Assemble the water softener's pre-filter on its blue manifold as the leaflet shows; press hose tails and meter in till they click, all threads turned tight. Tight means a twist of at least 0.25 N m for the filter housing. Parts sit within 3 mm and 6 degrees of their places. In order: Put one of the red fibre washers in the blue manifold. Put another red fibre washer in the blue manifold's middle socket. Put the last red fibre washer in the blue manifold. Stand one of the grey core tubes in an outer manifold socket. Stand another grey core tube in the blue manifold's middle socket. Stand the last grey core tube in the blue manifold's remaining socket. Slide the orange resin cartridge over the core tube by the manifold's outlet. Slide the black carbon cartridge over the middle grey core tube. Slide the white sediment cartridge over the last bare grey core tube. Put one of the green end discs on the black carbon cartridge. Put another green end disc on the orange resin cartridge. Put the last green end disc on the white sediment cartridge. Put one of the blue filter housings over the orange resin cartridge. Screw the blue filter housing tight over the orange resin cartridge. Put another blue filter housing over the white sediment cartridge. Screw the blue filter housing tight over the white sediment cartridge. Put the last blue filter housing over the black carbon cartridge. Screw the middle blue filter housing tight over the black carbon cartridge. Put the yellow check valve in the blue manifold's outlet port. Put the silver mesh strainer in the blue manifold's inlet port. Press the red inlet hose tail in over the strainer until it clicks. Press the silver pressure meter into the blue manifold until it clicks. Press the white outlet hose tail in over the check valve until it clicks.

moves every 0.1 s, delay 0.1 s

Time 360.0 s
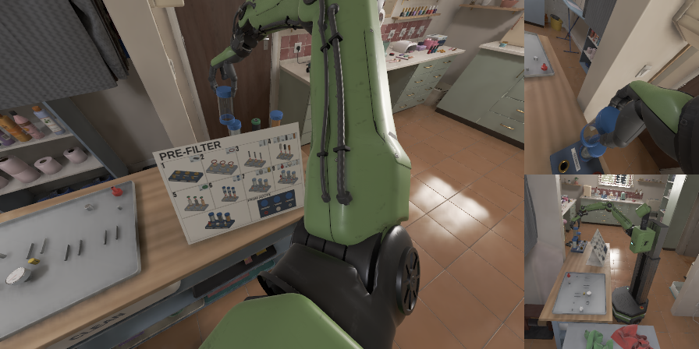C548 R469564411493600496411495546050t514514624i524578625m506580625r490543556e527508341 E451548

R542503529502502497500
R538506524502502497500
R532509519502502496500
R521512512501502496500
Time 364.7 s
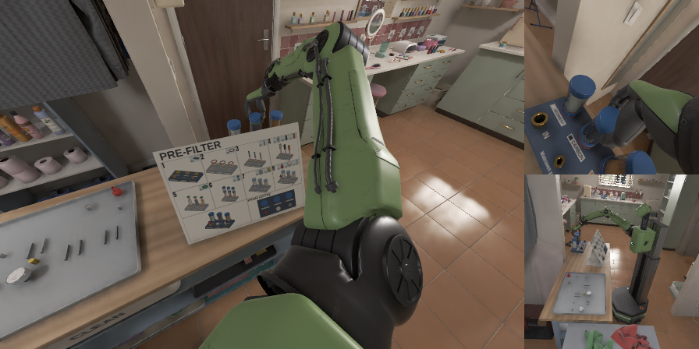C548 R490600425499600500423499564050t515514624i524578625m507580626r490543556e532525348 E451548

R501502501495508503500
R502503501494511505500
R501501501494513506500
R502501500493514507500
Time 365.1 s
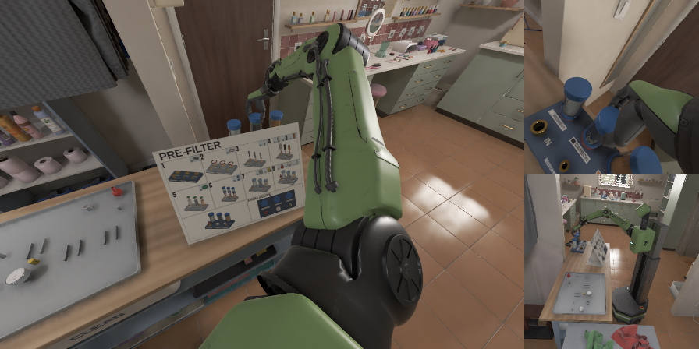C548 R490600425491599493434500575050t513514624i524579625m507580626r490543556e533526348 E451548

R502501500493514508500t504526494m499487497
R502501500494514509500
R503501500495514509500
R503501500495514509500
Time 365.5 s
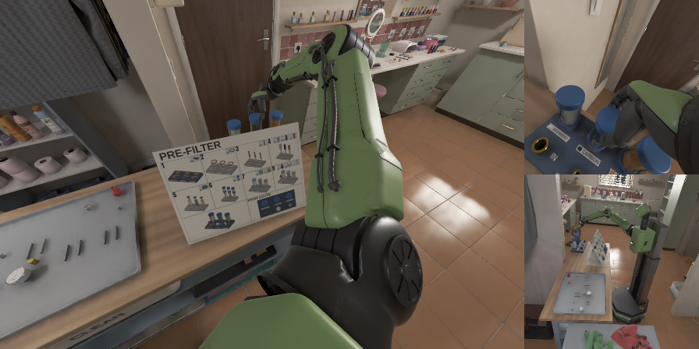C548 R491600425479597488448500585050t515514624i524579626m506580625r490543556e535526348 E451548

R502501499495513510500
R502501499495512510500
R502501499496511509500
R502501499497509508500
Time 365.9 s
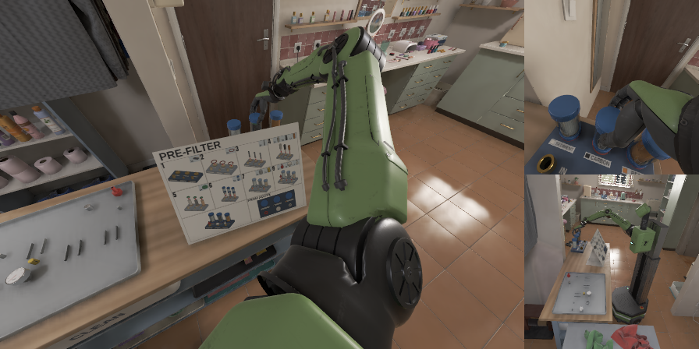C548 R491600425464592487465500594050t515514624i524579626m506580625r490543556e540527347 E451548

R502501499498508507500
R502501499498507506500
R501501499498506505500
R501500499498503504500
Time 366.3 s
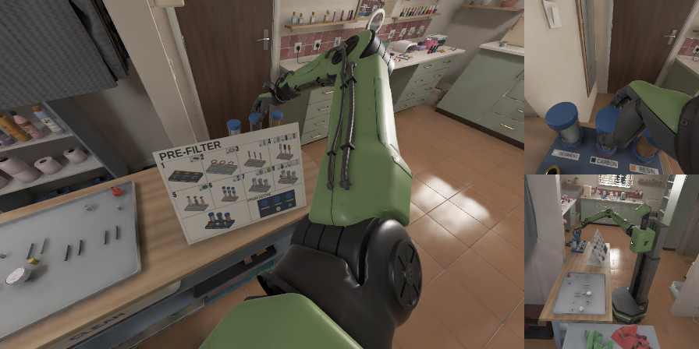C548 R491600425453588489477500597050t516514624i524579626m506580625r490543556e544528346 E451548

R501500499499501502500
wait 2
R500500499t501513499i499492499m500493500
Rt500499500i500499500m500499500
Rt500498500i500501500m500501500
Rt500498500i500503500m500502500
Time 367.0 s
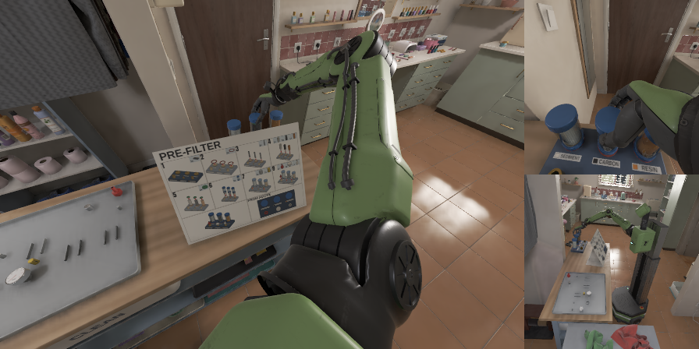C548 R491600425452587489478500597053t515513624i524580626m506581625r490543556e545528346 E451548

Rt500497500i500504500m500503500
R500500499t500492500i500507500m500507500r500499502
Rt500491500i499509500m500511500r500499505
Rt500494500i499506499m500507500r500499505
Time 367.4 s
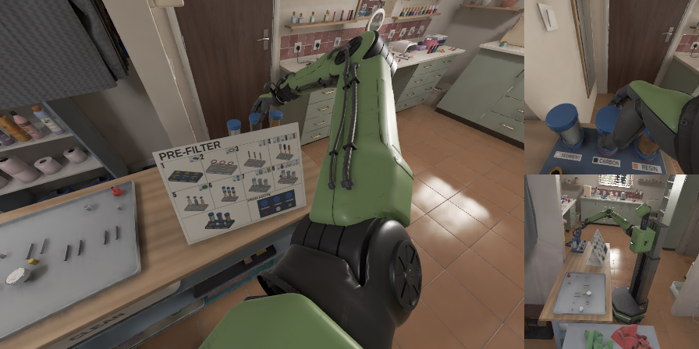C548 R491601425452587489477500597061t515509624i524585626m506585625r490543556e545528346 E451548

Rm500501500r500499506
Rr500499505
Rr500499504
hold
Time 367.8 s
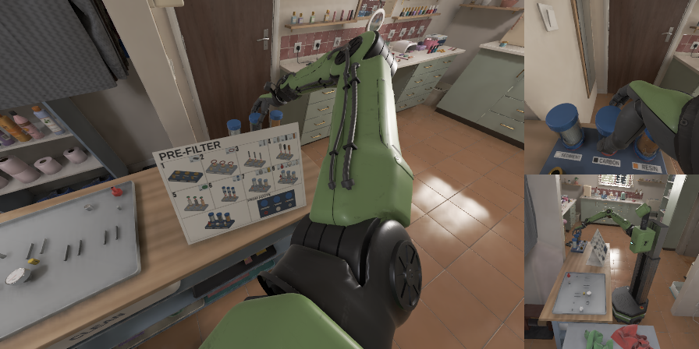C548 R491601425452587489477500597073t515503624i523591625m506591625r490541564e545528346 E451548

hold
R499499500503497497500t500497500i500502500m500503500
R499498500505493495500
R499498500507490493500
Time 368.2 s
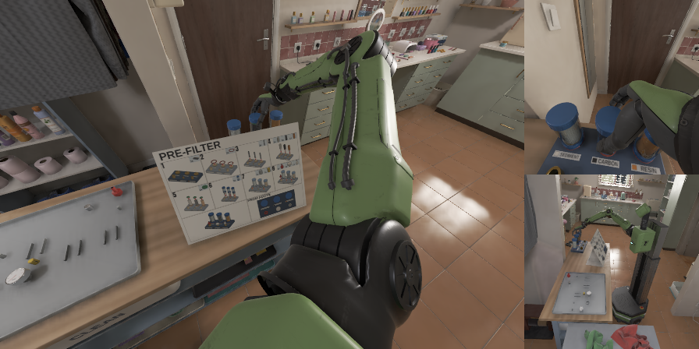C548 R491600425455589490473498596077t515501624i523592625m507593625r490540566e545528346 E451548

R499498499507488492500
R498498499507488491500
R498498500507488491500
R498498500507487491500
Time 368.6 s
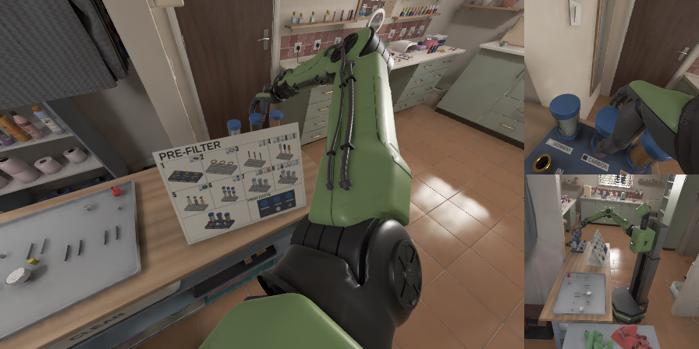C548 R491600425467594492458493590078t515500624i523593625m507593625r490540566e543527346 E451548

R498498499506487491500
R498498499505487491500
R498498500505487490500
R498498500504487490500
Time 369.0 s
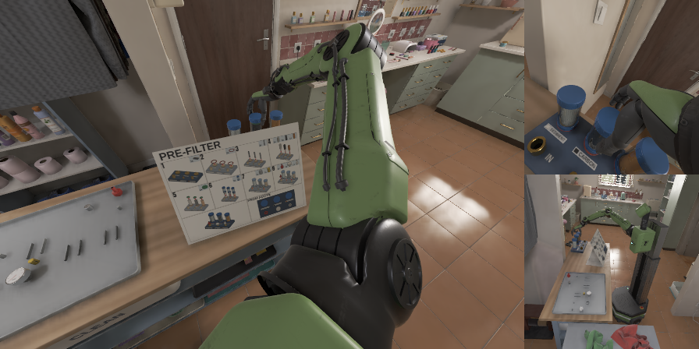C548 R491599425483598496438493578078t515500624i523593625m507593625r490540566e538525347 E451548

R498498499504487491500
R498499499503489492500
R499499500502491493500
R499499500502492494500
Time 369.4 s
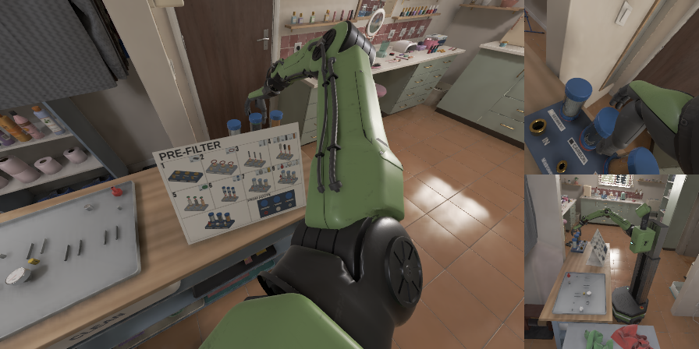C548 R491599425494600498427497568078t515500624i523593625m507593625r490540566e534525347 E451548

R500499499501492496500
R507498496501491498500e504500500
R515499495501491499500
R519499501500497500500
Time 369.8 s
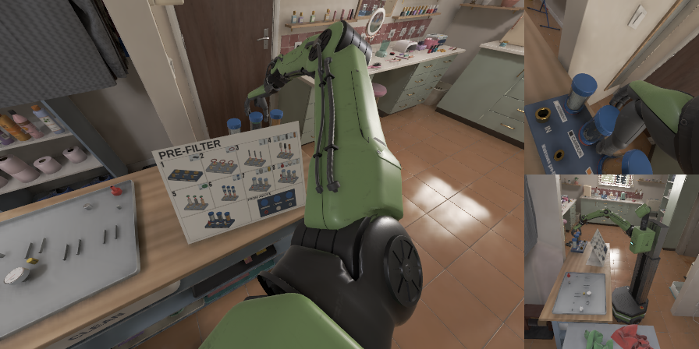C548 R493598424500600500419500558078t515500624i523593625m507593625r490540566e533525347 E451548

R519501508499504500500
R519501510
R521501505i499491502
R521501500500498500500i500490502
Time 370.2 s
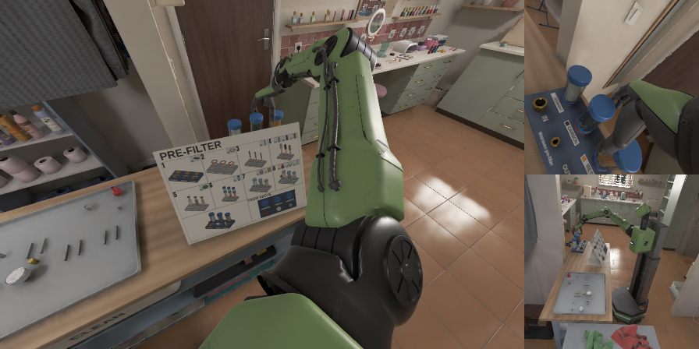C548 R500598427500600500420500560082t515500624i523600624m507594625r490540566e537527347 E451548

R520501496500495500500i501488502
R516500491500491500500i501489502
R512500488499489500500i502491502
R508501486499487499500
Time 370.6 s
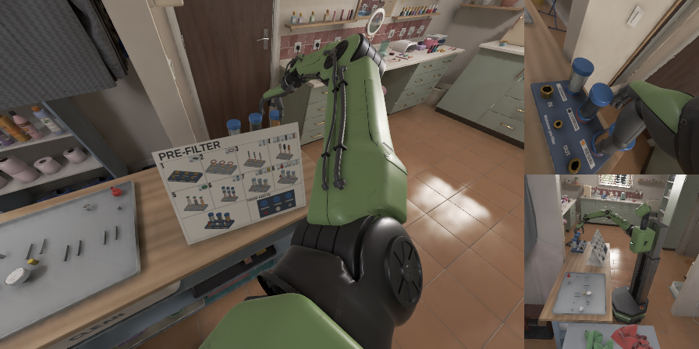C548 R508598426499600500415499553077t515500624i522590626m507594625r490540566e541529347 E451548

R504501485500486499500
R499500486500486500500i501502499
R497500486500487500500i500506499
R495501484499487500500
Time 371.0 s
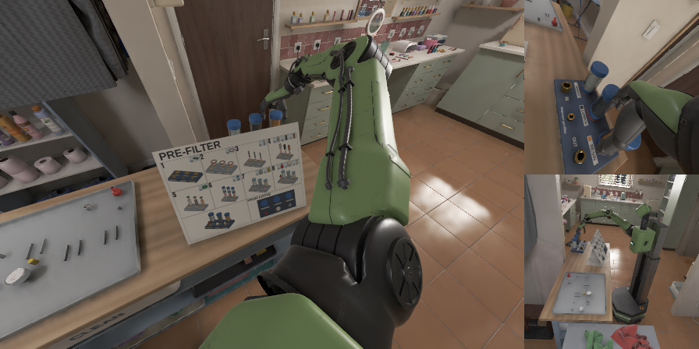C548 R509598420500600501407500536075t515500624i524588626m505591625r490540566e544530346 E451548

R492501483499487500500
R487501486499489499500m502507500
R484502490499493499500m502509501
R481502494499498499500m501511501
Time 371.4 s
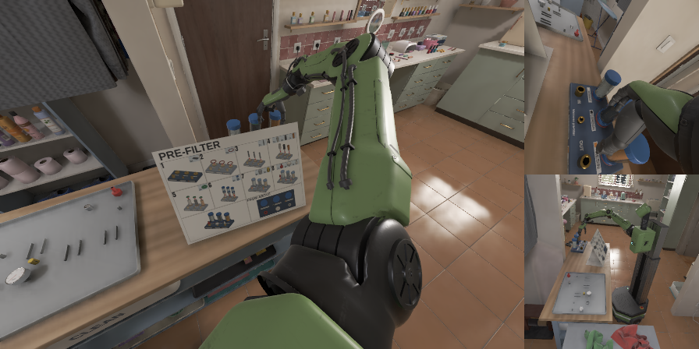C548 R505598415500600500402500519074t515500624i524592626m507586625r490540566e544528347 E451548

R480502497500502499500i500501500m500513501
R480502501500506499500m499512500
R481502504500509500500m498509499
R483501507500512500500m497505499
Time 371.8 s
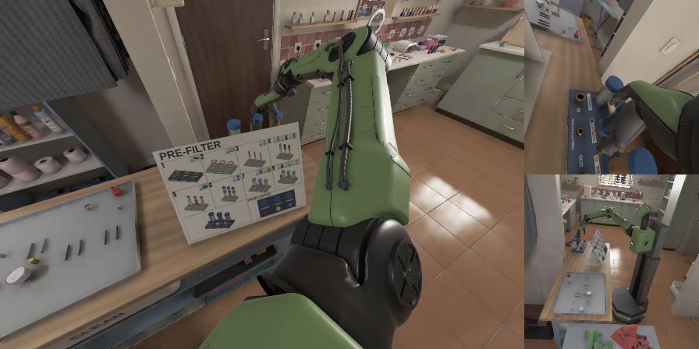C548 R498599414500600500403500525081t515500624i524593626m509598625r490540566e541526346 E451548

R487500510500514500500m497502500
R491500512500514500500m498499500
R495500514500515500500m498496500
R502500519500516500500m498495500
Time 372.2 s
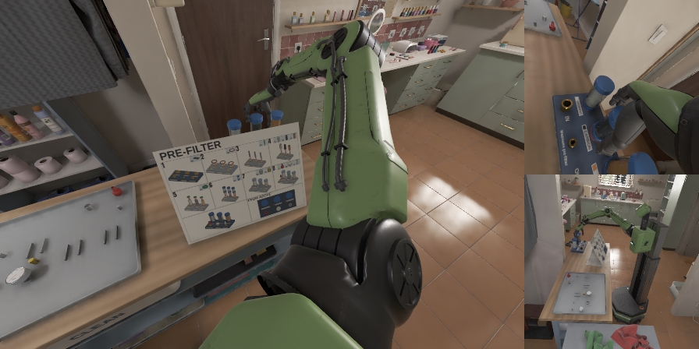C548 R494599417500600499409500541082t515500624i524593626m506601625r490540566e538525347 E451548

R509500523501517500500m498493500
R514501520501514500500m499492500
R517501515500509500500i498495500m500493500
R519501508m501497500
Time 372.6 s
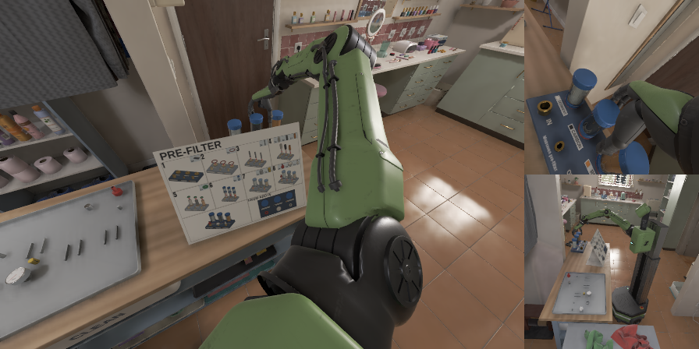C548 R498599426500600500420500560082t515500624i525600625m505593625r490540566e536527348 E451548

R519500503i498491501m501500500
R519500499500497500500i500490501
R519500495500493500500i501489501
R515500491500490500500i501490501
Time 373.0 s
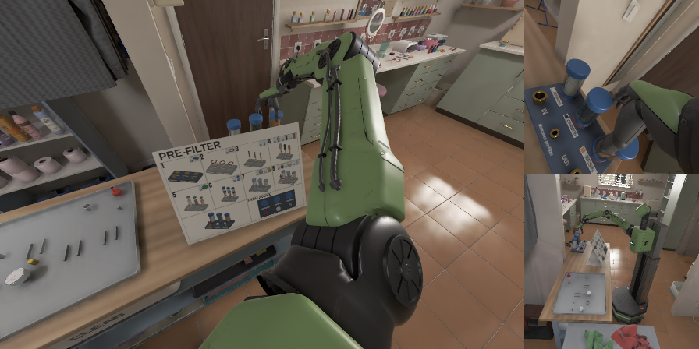C548 R505599427500600500419500558079t515500624i522594625m506593625r490540566e539529347 E451548

R512500488500488500500i502493501
R509500486500487500500i502497501
R506500485500486500500i503500500
R500500484500486500500i503502500
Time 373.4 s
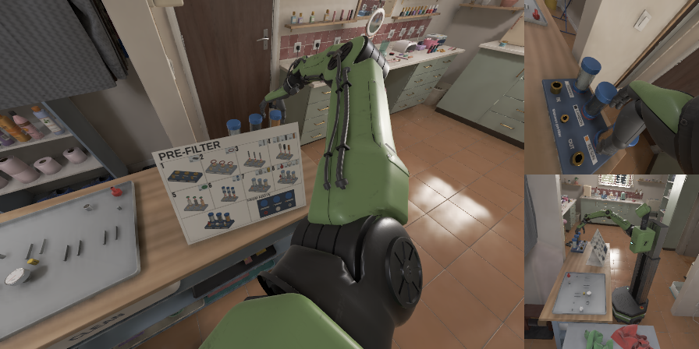C548 R509599422500600500410500543075t515500624i523587626m506593625r490540566e544530347 E451548

R496500486500487500500i502504500
R497500490499492500500i501505500
R497500494499496499500i499504500m502504501
Rm502506501
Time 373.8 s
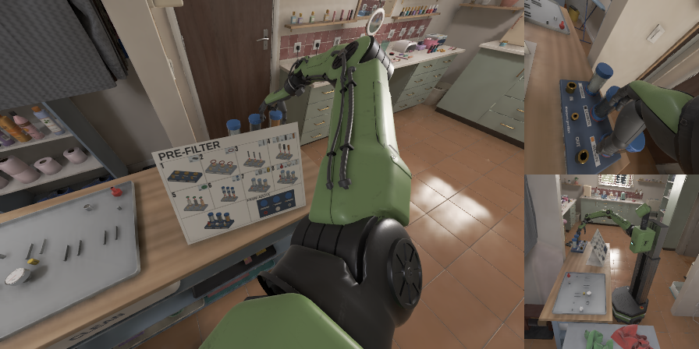C548 R509599419499600500405499533075t515500624i525591626m505589625r490540566e544530346 E451548

Rm503507501
Ri499502499m503509500
R497501498500499500500i499503499m503510500
R495501493500494500500m503511500
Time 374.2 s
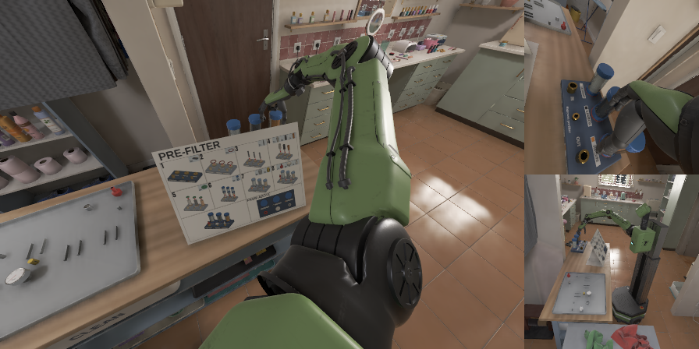C548 R509599419500600500405500532075t515500624i524592625m505588625r490540566e544530347 E451548

R492501488500490499500
R487502487499490499500m503513500
R483502489499493499500i500499500m502514499
R481502494m501515499
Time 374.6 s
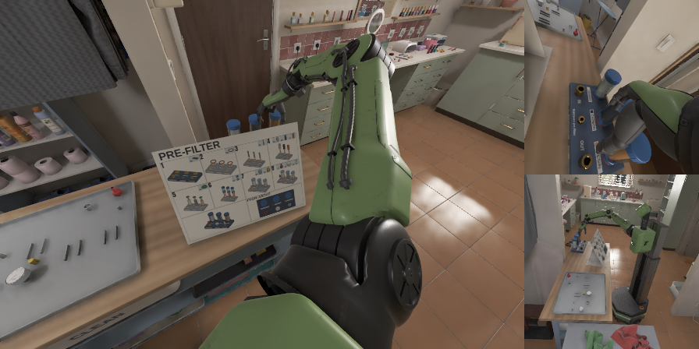C548 R505599414499600500402499520077t515500624i523594625m509590625r490540566e544529347 E451548

R480502499500502499500m500514499
R480501502500506499500
R482500503500509500500m498504500
R485500506500512500500m497499500
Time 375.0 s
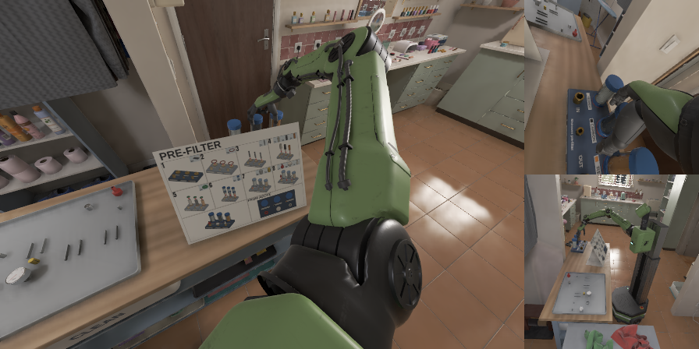C548 R498600414500600500403500524083t515500624i523593625m510603625r490540566e542527346 E451548

R487500508500513500500m497493500
R490501511500514500500m498491500
R494501514500514500500m498491500
R502500520501516500500m498492501
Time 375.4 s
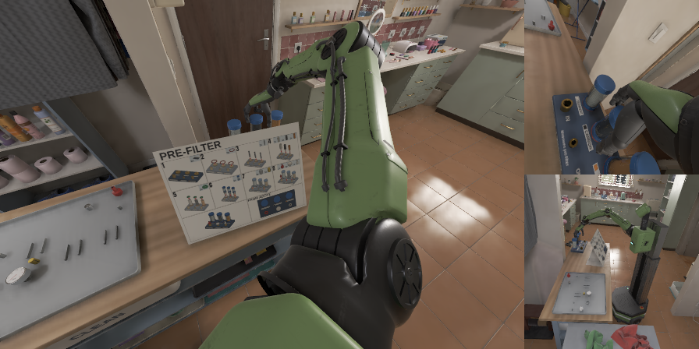C548 R493600418500600499410501544081t515500624i523593625m508598625r490540566e538525347 E451548

R510500524501517500500m498492501
R516500521500514500500m497490501
R518501514500509500500m498490500
R519500508i499494502
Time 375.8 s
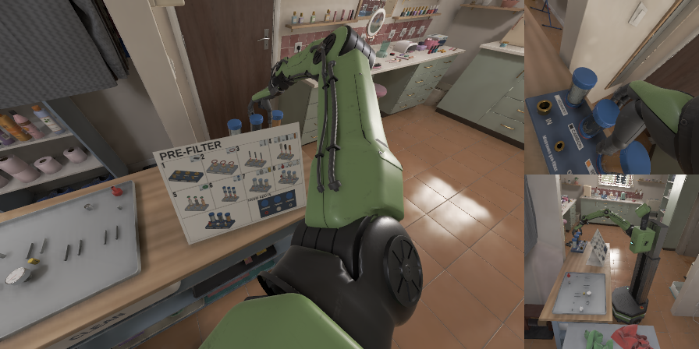C548 R497600425500600499420501560080t515500624i524599624m505591626r490540566e536526347 E451548

R519500504i499491502m501501500
R519501499500497500500i500489502m501505500
R519501495500494500500i500489502
R517500491500491500500i501490501
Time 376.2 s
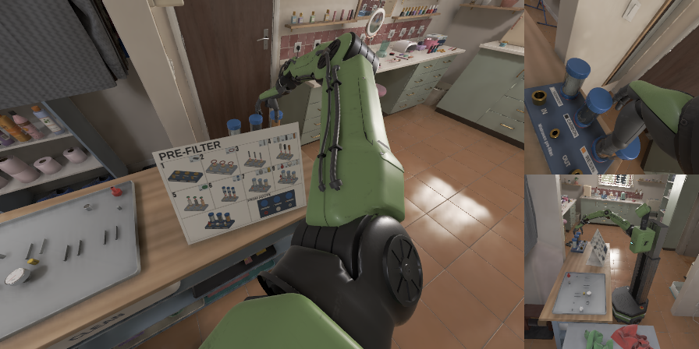C548 R504600427500600500420500560079t515500624i522596625m506592625r490540566e538529347 E451548

R515500488500488500500i502492501
R511500486500486500500
R506501485500485500500
R501500485500486500500i500504499
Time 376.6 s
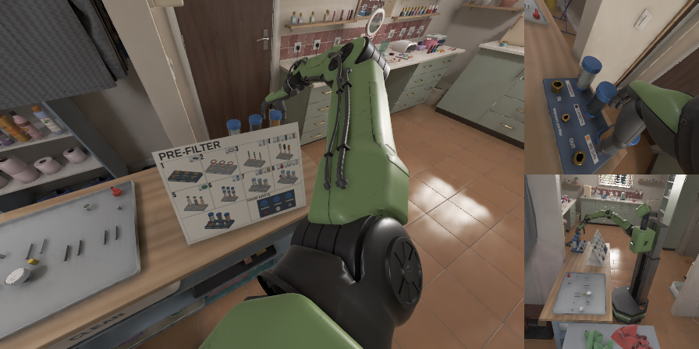C548 R510600422500600500410499543075t515500624i524587626m506593625r490540566e544530347 E451548

R497500485499486500500i500506499
R495500485499486499500
R492500484500486499500m502504500
R487501486500489500500
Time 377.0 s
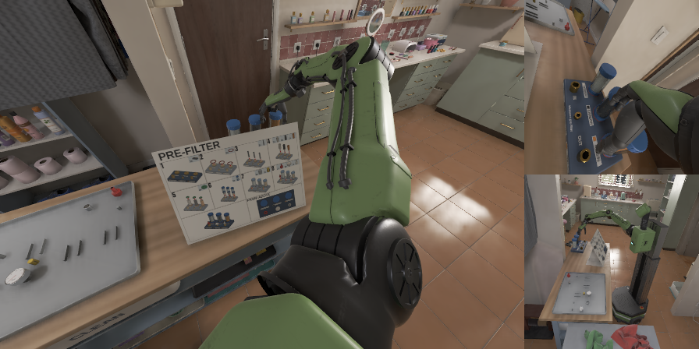C548 R508600417500600501403500525076t515500624i524593625m505588625r490540566e545530347 E451548

R483501489499493500500m502508500
R481501493499498499500m501509500
R479501497499502499500m501510500
R479501501500506499500m500510500
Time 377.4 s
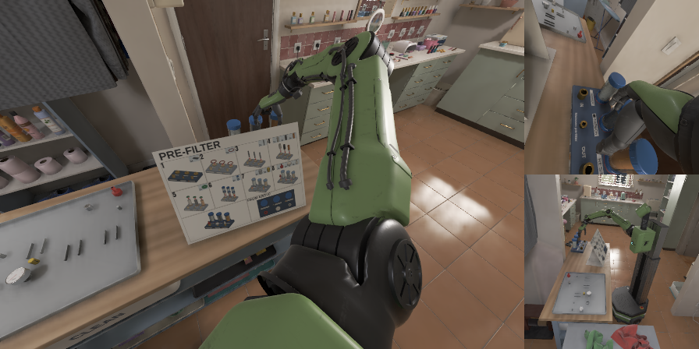C548 R502600413500600500402500519077t515500624i524593625m508590625r490540566e544528346 E451548

R479500504500509500500m499508500
R482500507500512500500m498505500
R486500510500514500500m498502500
R490500512500515500500m498499500
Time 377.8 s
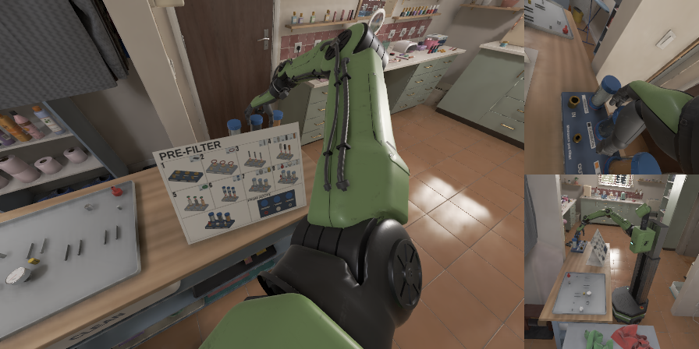C548 R495600415500600500406500533081t515500624i524593625m507599625r490540566e540525346 E451548

R494500514500515500500m498497500
R502500519501516500500m499496500
R509500523501517500500m499495500
R515500521500514500500m499493500
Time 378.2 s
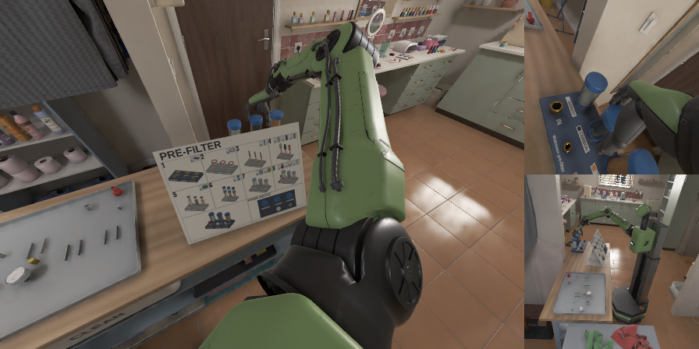C548 R494601421500600500415500553082t515500624i525594625m506599625r490540566e536525347 E451548

R518500516500510500500m499493500
R520500510i498495501m501498500
R519500505i498493501
R513500504501502500500i498492501
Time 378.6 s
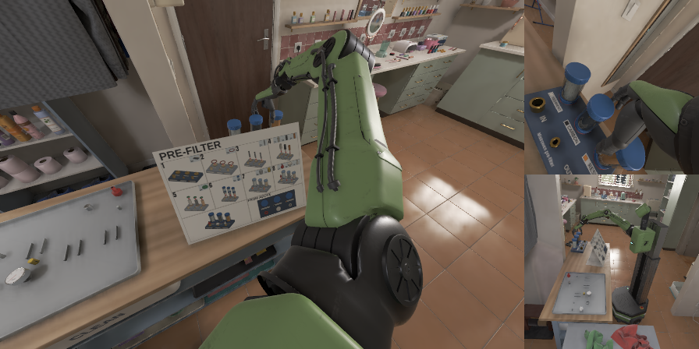C548 R501600427500600499422500563080t515500624i524598625m506593625r490540566e537528348 E451548

R501501503500504500500i499492501
R477501496i500495501m500501500
R459501489500500500500t500504500i501497500m500497500
R467501488503494499500t500509501i501497500m500496500
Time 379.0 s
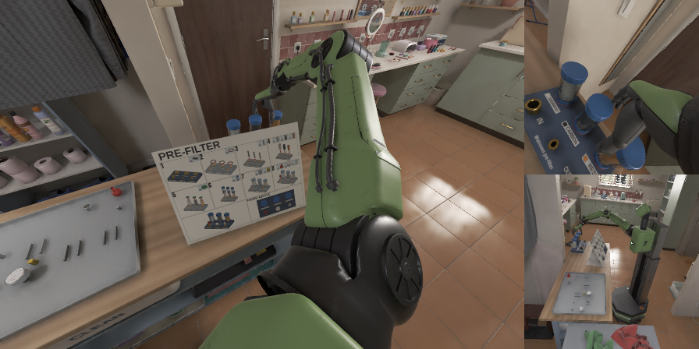C548 R496601427499600499425500566077t515500624i522591626m506593625r490540566e535528348 E451548

R486500492507489497500t500520500i500492500m500490500r500500497
R499501496509486496500t501529498i499486500m500486499
R501502497509486496500t500495499i501503500m500501500r500500501
R499501499507488495500t499488499m500506500
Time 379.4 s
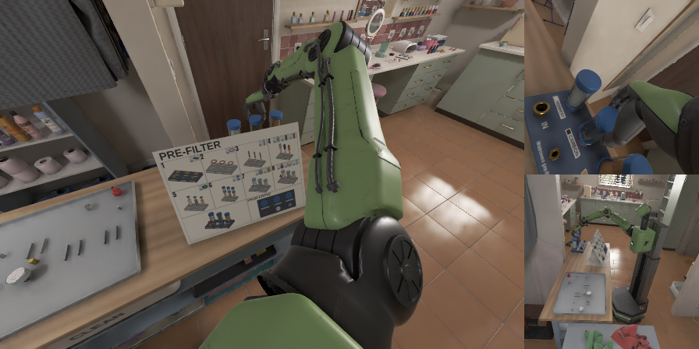C548 R490601425503600509415498553052t517516625i523583626m506583625r490541563e532525348 E451548

R498502500505490495500t497485499i501508499m500507500
R499500500503494496500t499494500i500503500
Rt500499500m500501500
Rt500502500i500499500
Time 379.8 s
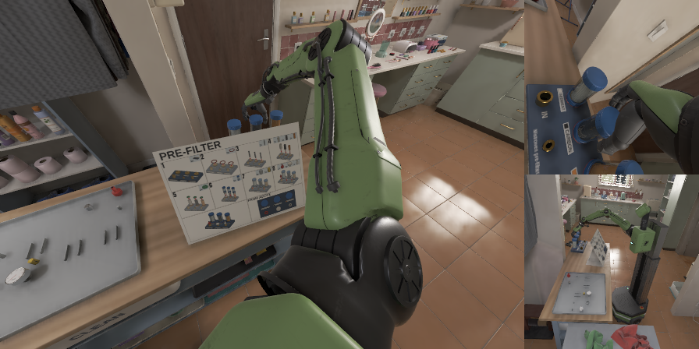C548 R490602425508598516409500542073t515502624i524591625m506590625r490540566e533524347 E451548

R500500499500500500500m500499500
hold
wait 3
Rt500510500i500491500m500492500
Rt500513500i500488500m500488500
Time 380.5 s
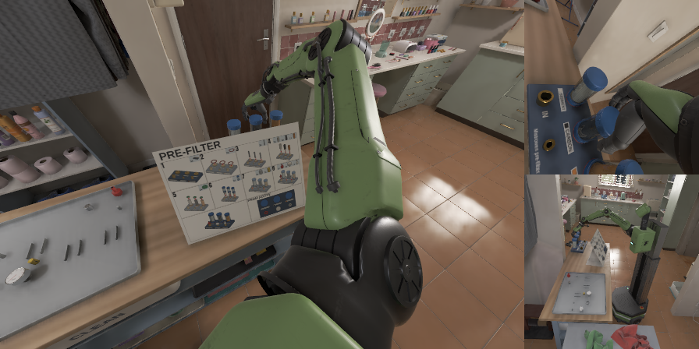C548 R490602425508598516409500542067t515506624i524587625m506588625r490541566e533524347 E451548

Rt500502500i500499500m500499500
Rt500506500i500498500m500498500r500500499
Rt501514499i499494500m500494499r500500497
Rt501522497i499489499m500489498
Rr500500497
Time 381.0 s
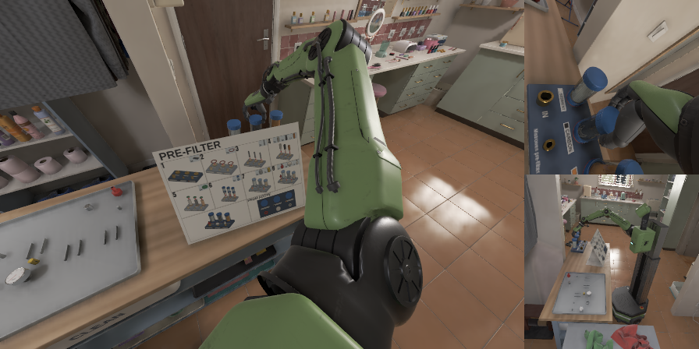C548 R490602425508598516409500542052t515514624i524581626m506581625r490541564e533524347 E451548

Rt501522496i499489499m500489498r500500497
hold
Rr500500497
hold
Rr500501497
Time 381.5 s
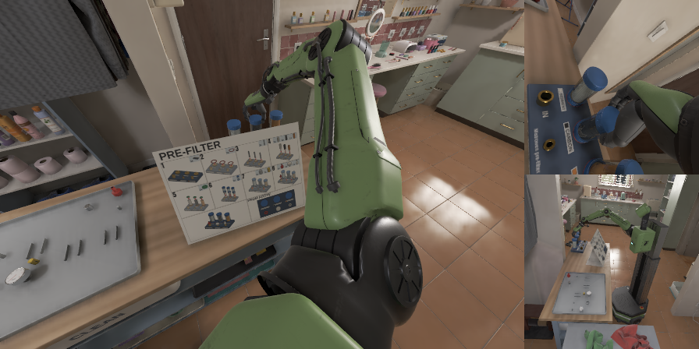C548 R490602425508598516409500542051t515515624i524580626m507581625r490541560e533524347 E451548

hold
R500500500499502501500
R500500501497506502500r500501498
R500500501494510503500
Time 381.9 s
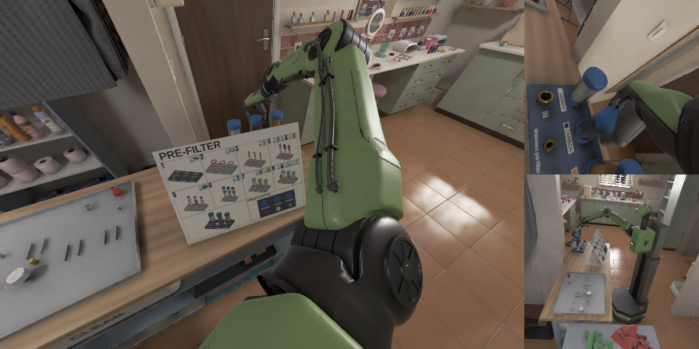C548 R490602425507599515410500543051t515515624i524580626m507581625r490542557e533525347 E451548

R500500502493512504500
R501500502492514505500
R501500503492515505500t506522497m499489498r499501500
R501500503492515506500
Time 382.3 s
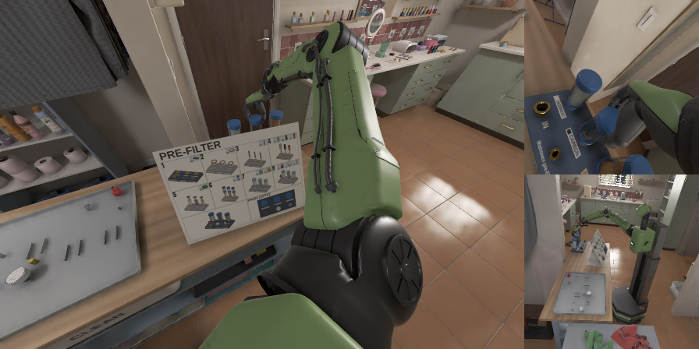C548 R490602425503600505418500557051t511515624i524579626m507581625r490542556e532525348 E451548

R503500503493515506500t508522496
R503500503493515507500t510521496i498492498
R503500502493516507500t511519497
R503500502494516508500t512518497m498489498
